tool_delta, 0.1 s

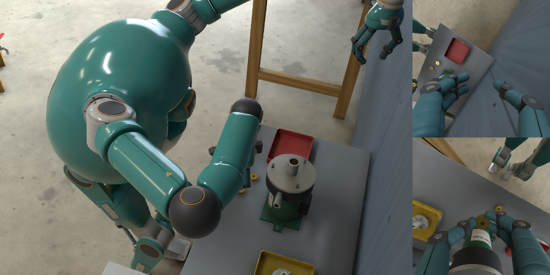R 96 959 754, 1 100 -1, -18 1 98, 13, tips 0 -15 144, 12 14 146, -12 15 146. L 429 723 971, 0 100 0, 98 0 18, 41, tips 0 30 145, 12 -29 146, -12 -29 146. Base. Camera 1098, 1 73 69, 100 -1 0

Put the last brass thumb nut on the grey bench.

R500500553500500500487t500519491i500484493m500484494 L500500500500500500501t500500500i500500500m500500500 B500500500
